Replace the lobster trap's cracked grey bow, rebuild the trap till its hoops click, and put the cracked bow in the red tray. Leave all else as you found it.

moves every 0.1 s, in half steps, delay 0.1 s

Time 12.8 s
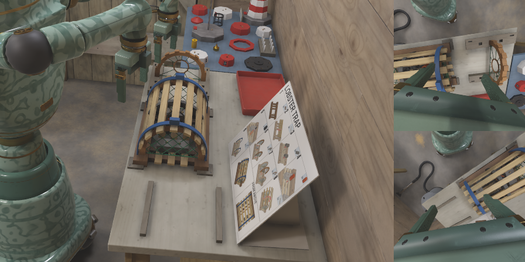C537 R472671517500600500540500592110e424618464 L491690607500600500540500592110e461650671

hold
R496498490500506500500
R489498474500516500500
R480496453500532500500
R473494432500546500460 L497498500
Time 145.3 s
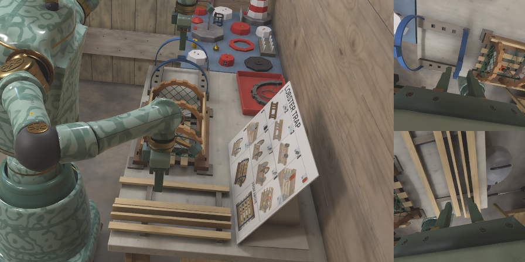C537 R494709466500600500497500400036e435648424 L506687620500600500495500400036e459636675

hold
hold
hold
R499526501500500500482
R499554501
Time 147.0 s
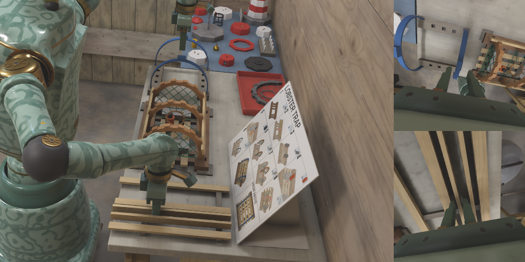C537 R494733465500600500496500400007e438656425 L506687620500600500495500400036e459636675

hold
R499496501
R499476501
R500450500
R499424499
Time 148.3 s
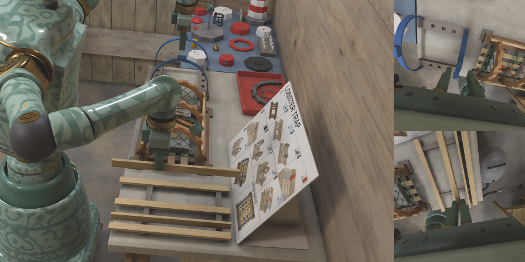C537 R493692465500600500496500400007e434643425 L506687620500600500495500400036e459635675

hold
hold
hold
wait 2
R498498510503490500500
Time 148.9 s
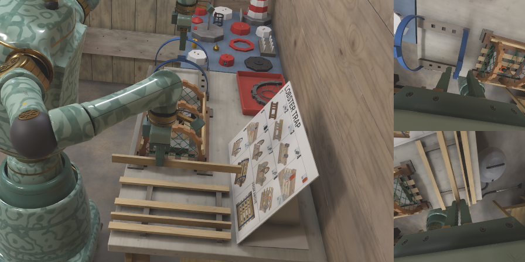C537 R494689465500600500496500400007e434641425 L506687620500600500495500400036e459635675

R497498520507480499500
R497498528511470500500
R494498534513466502500
R492498541513464502500
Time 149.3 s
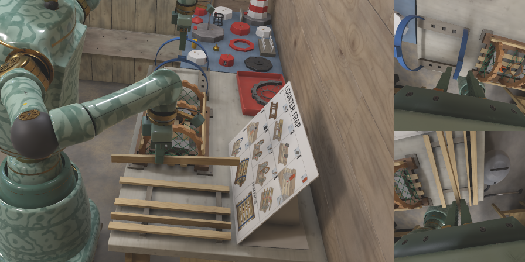C537 R493689469500600504509504400007e434642425 L506687620500600500495500400036e459635675

R492500549514464503500
R492500561514462503500
R490498571513462504500
R489500575513464504500e535488522
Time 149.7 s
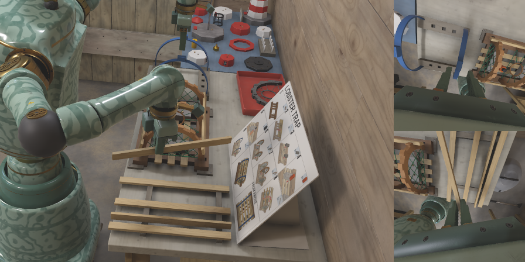C537 R492689479495599513535514407007e438641427 L506687620500600500495500400036e459635675

R487500576514464506500
R486498578513464507500
R486498578511462509500
R486498578511462509500
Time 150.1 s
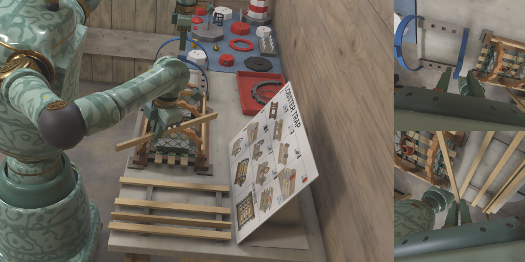C537 R489689495487597519557523421007e447639432 L506687620500600500495500400036e459636675

R487500576511464509500
R489500575510464510500
R487500576510464510500
R487498576510464510500
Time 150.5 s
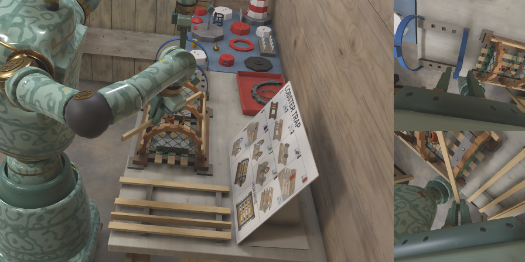C537 R487690511474595520574532441007e458638442 L506687620500600500495500400036e459636675

R486498575507464510500
R486500572505462511500
R486500572505462511500
R487498573505464511500
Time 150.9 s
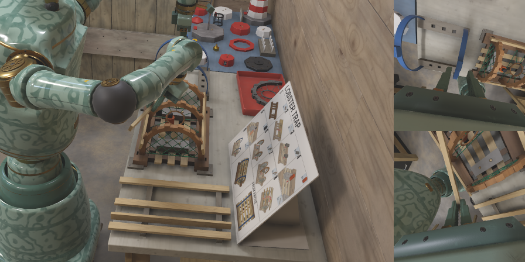C537 R484689526462591516584541464007e469638455 L506687620500600500495500400036e459636675

R486502572504464513500
R487518568503466511500
R489538561503470511500
R492562538501482507500
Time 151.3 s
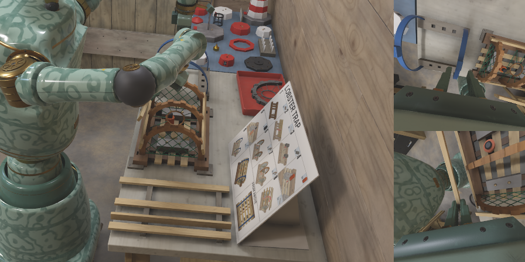C537 R482691541451587506586549488007e478639473 L506687620500600500495500400036e459636675

R497578514501492501500
R503570500
R509550497
R507524499
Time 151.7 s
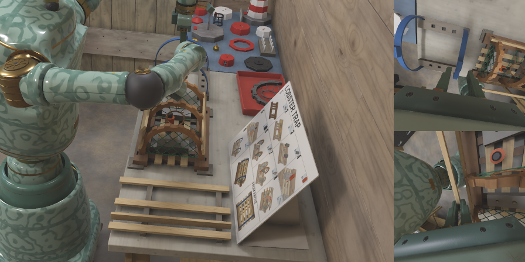C537 R481705546447585502585553496007e481647480 L506688620500600500495500400036e459636675

hold
hold
R500500500
R503502500
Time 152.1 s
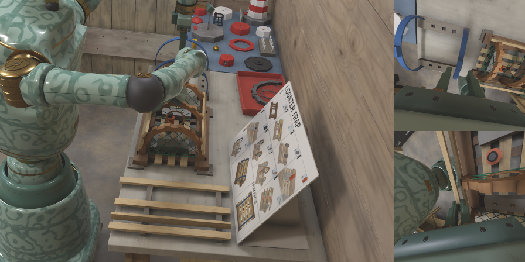C537 R482708546448585502585552496007e482648480 L506687620500600500495500400036e459636675

R506506500
R506508500
R506508500501500501500
R507506499
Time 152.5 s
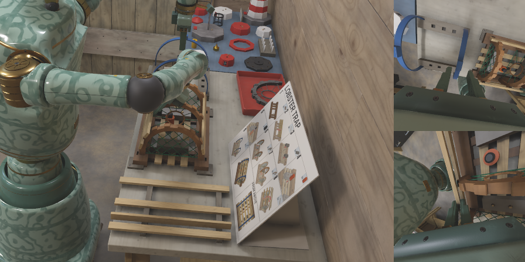C537 R483710546448585502585552496007e482649481 L506688620500600500495500400036e459636675

R506506500
R500506500500500503500
R497506500500500508500
R500504500500500517500
